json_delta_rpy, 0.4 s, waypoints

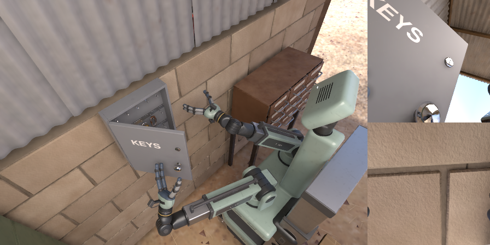R 502 156 1223, 99 5 10, -5 100 -1, 126, tips 0 -75 145, 12 74 146, -12 74 146. L 278 517 1207, 34 -53 77, -93 -7 37, 126, tips 0 75 145, 12 -74 147, -12 -74 147. Camera -136 674 1992, 55 -36 -75, -65 -75 -11

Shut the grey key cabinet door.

{"right": {"position": {"x": 0.1, "y": -0.1, "z": 0.0}, "thumb": {"thumb_x": 0.0, "thumb_y": 0.6, "thumb_z": 0.7}, "index": {"index_x": 0.0, "index_y": 0.1, "index_z": -0.1}, "middle": {"middle_x": 0.0, "middle_y": 0.1, "middle_z": 0.0}}, "left": {"position": {"x": 76.4, "y": -71.0, "z": -0.9}, "rotation": {"roll": 0.7, "pitch": -0.4, "yaw": 2.7}}}
